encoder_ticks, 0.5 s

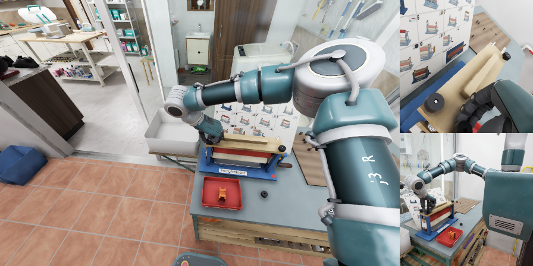R joints 111 4 -115 91 97 -100 157, 504 25 199, 0 1 -100, 24 -97 -1, 17, tips 15 30 124, 24 61 126, 6 63 125, -10 43 56, -22 42 50. Torso joints 780. Base. Camera 136 12 622, 69 10 -72, 14 -99 0
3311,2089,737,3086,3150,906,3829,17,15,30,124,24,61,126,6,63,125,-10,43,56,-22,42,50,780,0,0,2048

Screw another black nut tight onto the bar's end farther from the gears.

3405,1947,490,2880,3605,968,4031,2,16,44,120,23,52,123,5,56,122,-10,43,55,-21,41,51,779,0,0,2048
